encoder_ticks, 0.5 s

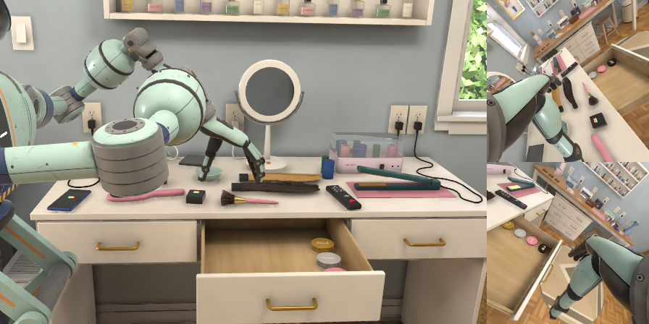R joints 96 11 -82 97 -121 95 -98, 552 58 982, 0 0 -100, 100 0 0, 96, tips 15 -12 123, 21 106 124, 4 106 125, -13 107 122. L joints 0 76 38 119 80 -95 21, 413 473 1034, 0 0 -100, -100 -1 0, 96, tips 15 36 106, 21 -129 108, 4 -129 109, -13 -128 107. Torso joints 303. Camera 501 -935 1336, 7 95 -31, 100 -7 2
3137,2175,1118,3148,671,3125,931,96,15,-12,123,21,106,124,4,106,125,-13,107,122,2050,2914,2479,3406,2957,965,2282,96,15,36,106,21,-129,108,4,-129,109,-13,-128,107,303

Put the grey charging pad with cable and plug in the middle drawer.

3137,2243,1125,3260,685,3158,976,96,15,-12,123,21,106,124,4,106,125,-13,107,122,2023,2856,2510,3408,2864,957,2288,96,15,29,113,21,-120,115,4,-120,117,-13,-120,113,303
